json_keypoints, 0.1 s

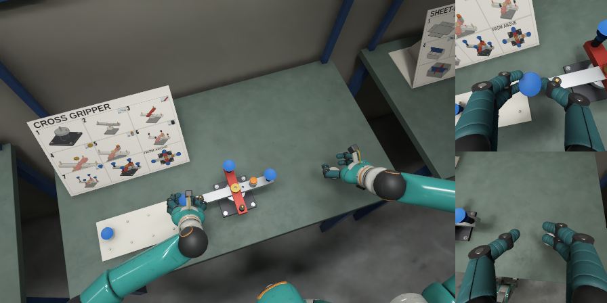R 466 -301 171, 62 8 -78, 13 -99 0, 36, tips 0 -27 146, 12 26 146, -12 26 147. L 504 160 133, 68 -2 -73, -24 -95 -19, 26, tips 0 22 146, 12 -21 146, -12 -21 147. Base. Camera 198 133 1108, 39 -13 -91, -30 -95 1
{"right": {"points": [391.9, -310.2, 264.9, 462.2, -272.9, 170.7, 469.4, -328.8, 170.9], "thumb": [0.0, -27.3, 145.7], "index": [11.5, 26.3, 146.5], "middle": [-11.5, 26.0, 146.6]}, "left": {"points": [422.6, 162.8, 220.5, 498.8, 138.7, 128.2, 509.6, 182.2, 137.0], "thumb": [0.0, 21.7, 145.6], "index": [11.5, -21.0, 146.0], "middle": [-11.5, -21.2, 147.1]}, "base": [0.0, 0.0, 0.000]}

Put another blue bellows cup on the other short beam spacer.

{"right": {"points": [391.7, -310.4, 264.5, 462.0, -272.9, 170.4, 469.3, -329.1, 170.5], "index": [11.5, 26.0, 146.4], "middle": [-11.5, 25.9, 146.7]}, "left": {"points": [414.0, 121.6, 232.9, 486.6, 88.1, 140.8, 502.5, 127.2, 149.2], "thumb": [0.0, 19.7, 144.9], "index": [11.5, -21.4, 146.0], "middle": [-11.5, -19.2, 146.1]}, "base": [0.0, -0.1, 0.000]}
